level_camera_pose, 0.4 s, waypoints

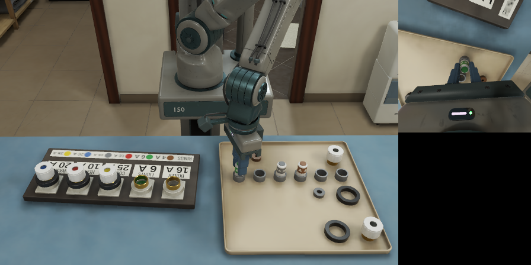R 90 663 675, 0 100 -1, -30 1 95, 21. Base. Camera 710, -1 64 77, 100 1 0
R523666419500600499470501595021 B500500500

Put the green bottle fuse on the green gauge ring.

R522661419500600499470501595000
